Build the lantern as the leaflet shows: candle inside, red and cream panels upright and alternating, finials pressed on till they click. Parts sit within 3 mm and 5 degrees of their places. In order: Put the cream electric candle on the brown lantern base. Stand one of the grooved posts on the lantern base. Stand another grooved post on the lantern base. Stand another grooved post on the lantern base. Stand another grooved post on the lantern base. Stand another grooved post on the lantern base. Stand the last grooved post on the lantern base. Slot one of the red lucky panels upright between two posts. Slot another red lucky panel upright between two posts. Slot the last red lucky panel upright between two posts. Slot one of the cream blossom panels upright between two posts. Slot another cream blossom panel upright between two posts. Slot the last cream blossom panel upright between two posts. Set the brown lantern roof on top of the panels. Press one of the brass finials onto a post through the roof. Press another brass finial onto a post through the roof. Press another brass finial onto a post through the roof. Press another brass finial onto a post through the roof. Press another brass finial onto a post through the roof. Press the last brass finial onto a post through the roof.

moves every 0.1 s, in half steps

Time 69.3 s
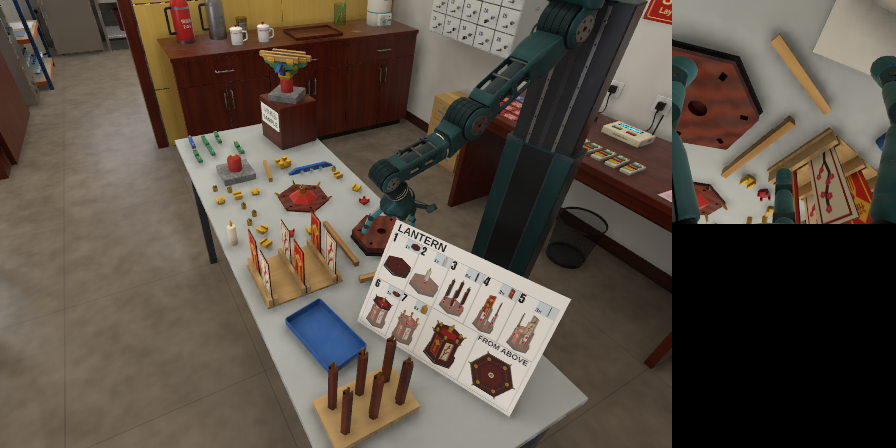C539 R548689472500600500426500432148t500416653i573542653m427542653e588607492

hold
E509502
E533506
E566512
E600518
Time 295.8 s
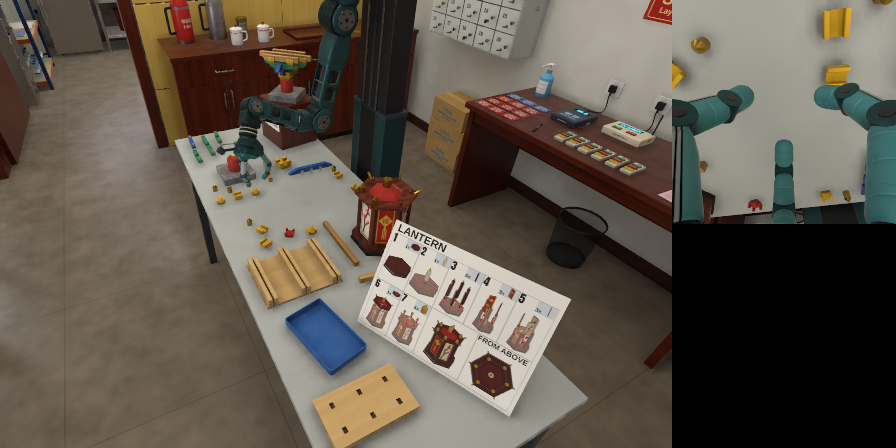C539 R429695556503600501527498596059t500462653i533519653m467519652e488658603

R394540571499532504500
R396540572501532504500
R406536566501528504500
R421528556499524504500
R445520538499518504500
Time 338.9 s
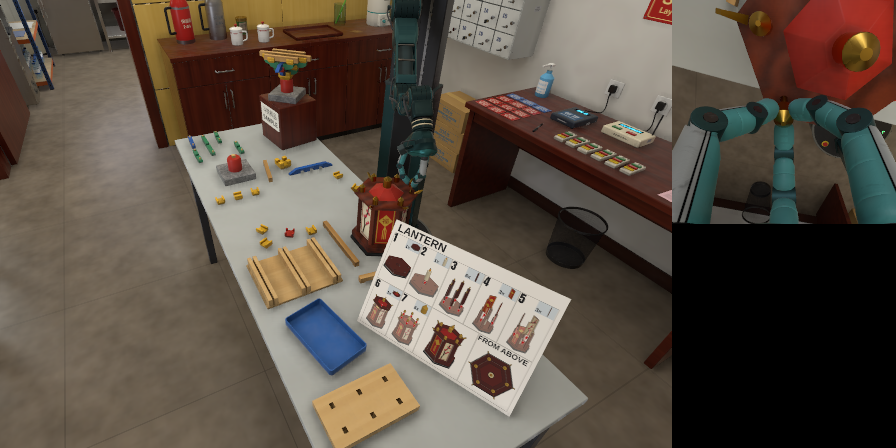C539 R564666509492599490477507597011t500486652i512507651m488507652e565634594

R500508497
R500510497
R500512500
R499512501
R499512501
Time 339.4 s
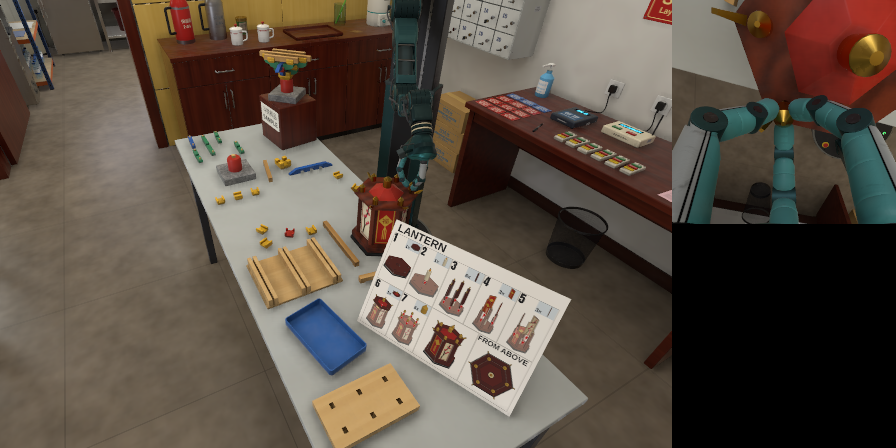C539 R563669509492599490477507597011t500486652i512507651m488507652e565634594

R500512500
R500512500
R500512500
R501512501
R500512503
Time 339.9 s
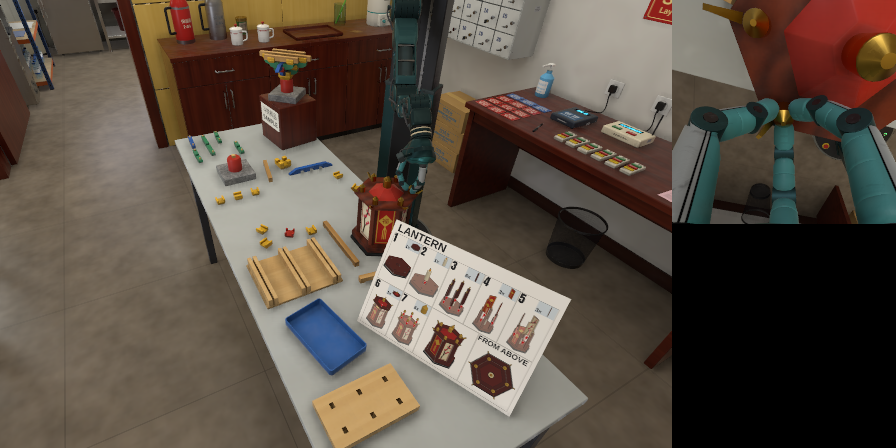C539 R564672509492599490477507597011t500486652i512507651m488507652e565635595

R500512503t500524485i472483479m528483478
R500514503
R500518503501500501500
R500520503
R500522503
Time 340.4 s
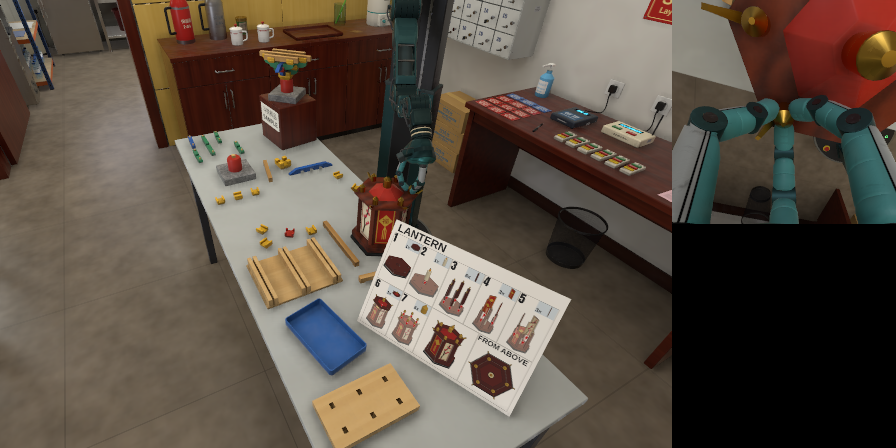C539 R564672509491599489477509597011t500486651i512507651m488507651e565636596

R500522503
R500522503
hold
hold
R500508497t500516492i481488488m519488488
R500498492t500504498i495497498m505497498
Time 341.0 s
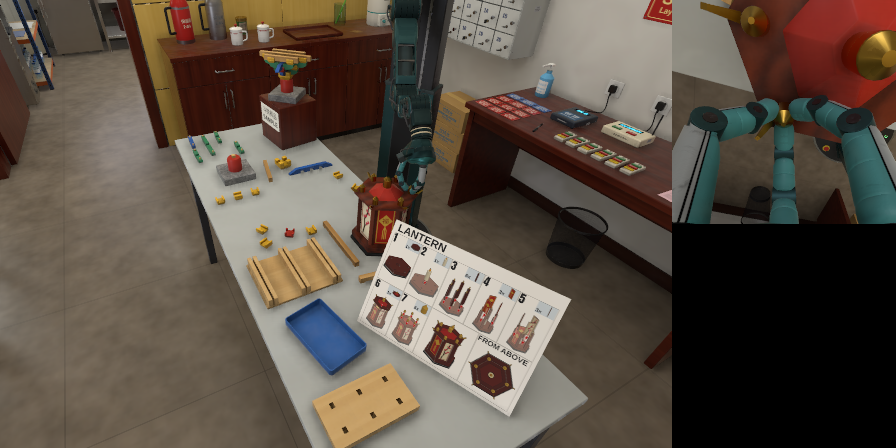C539 R564672509491599490477508597011t500486652i512507652m488507652e565636595

R500496492t500499500i501500500m499500500
R499494496t500499500
R500478500t500499499i501501499m499501499
R500460503t500498499i501501499m499501499
R501438510t500493500i506504500m494503500
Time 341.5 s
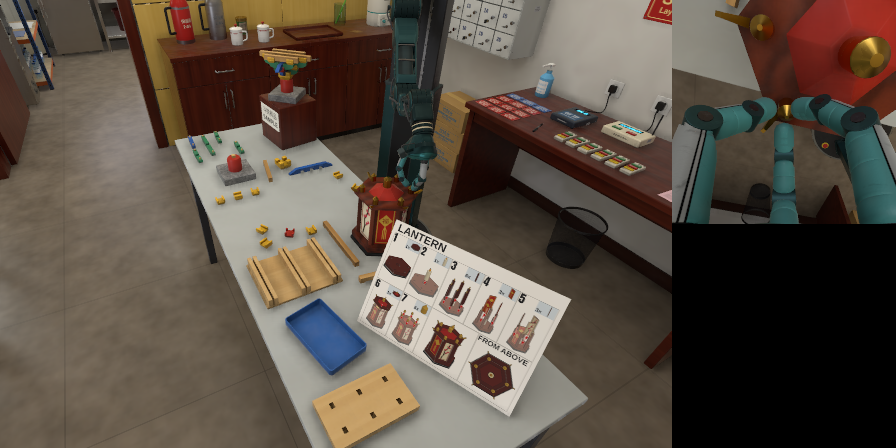C539 R564667509491599490477507597017t500483651i514508651m485508651e565634594

R502428526501500499500t500487501i511507501m489506501
R506432561503500497500t500483501i515509501m485509501
R509446599506500497500t500482501i516509501m484509501
R513462629t500486500i514508500m486508500
R514472639
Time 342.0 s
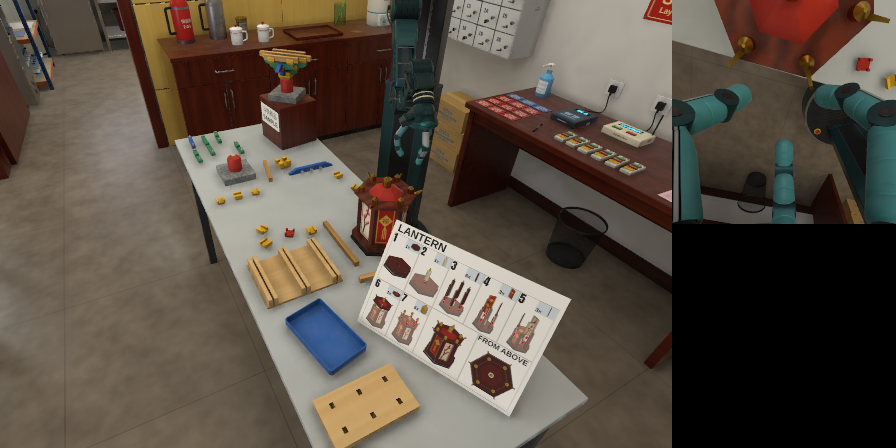C539 R566652530493599491476507597064t500459653i535520653m465520653e566639599

R511482633501500501500
R510486618
R508492584501500501500
R506496552
R502500526501500501500
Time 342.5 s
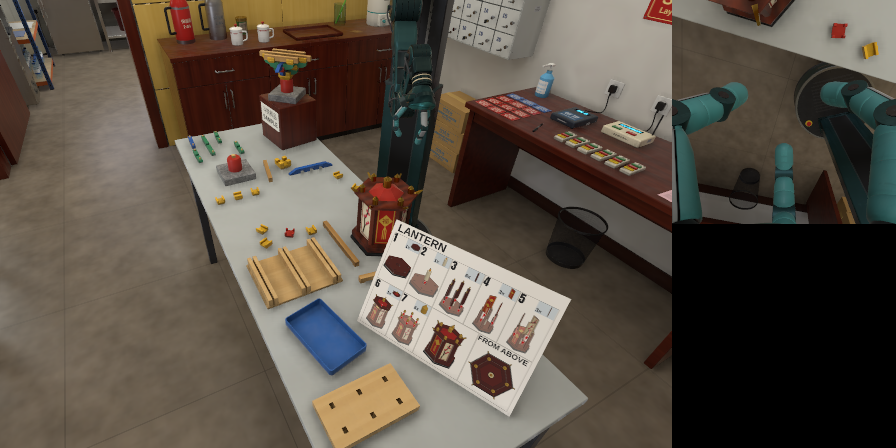C539 R568649553492599490476508597070t500457652i538522652m462522652e567648612

hold
hold
hold
hold
hold
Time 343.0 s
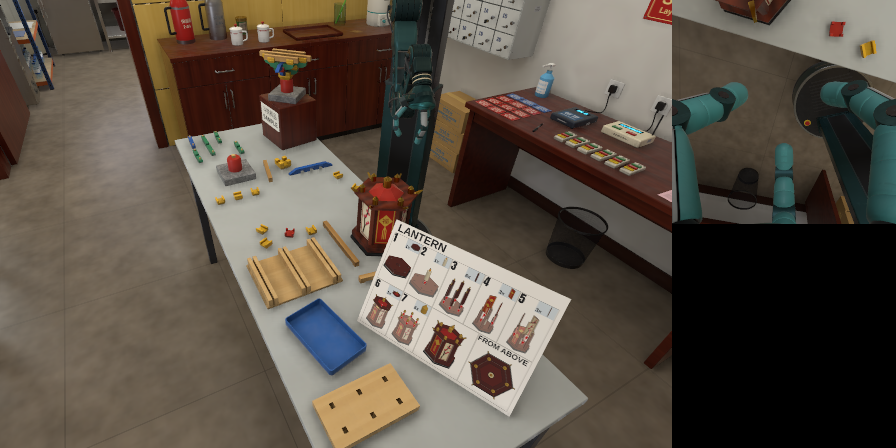C539 R568649553491599490476507597070t500457652i538522652m462522652e567649612

hold
hold
hold
hold
hold
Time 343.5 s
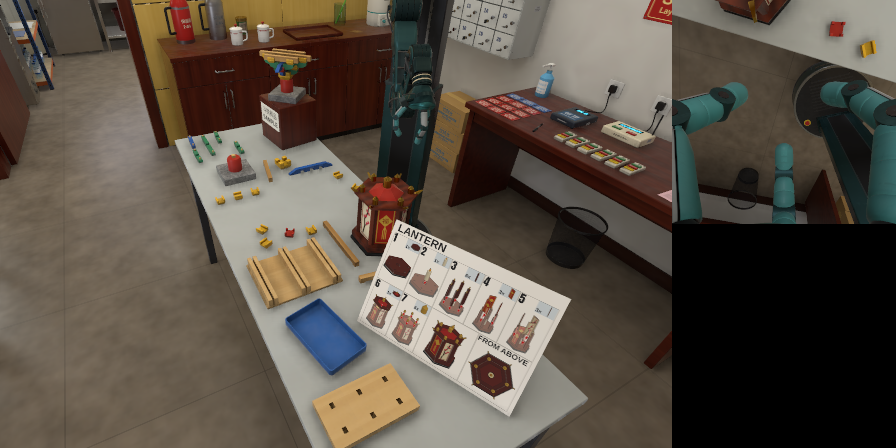C539 R568649553491599491476507597070t500457652i538522652m462522652e567648612

done
